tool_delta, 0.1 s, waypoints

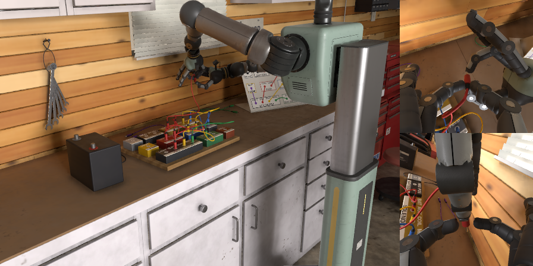R -38 420 1973, -95 17 -25, -30 -56 77, 20, tips 0 -20 129, 23 92 137, 0 18 130, -23 95 136. L -35 397 1955, 0 81 59, 95 -19 25, 5, tips 0 14 144, 23 -81 144, 0 -9 145, -23 -82 143. Base. Camera 658, -1 33 94, 100 2 0

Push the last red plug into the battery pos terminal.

R500499500501500500499t500500500i500509493m500501500r500503497 L500500500502500500495t500479489i500500500m500531481r500501500 B500500500
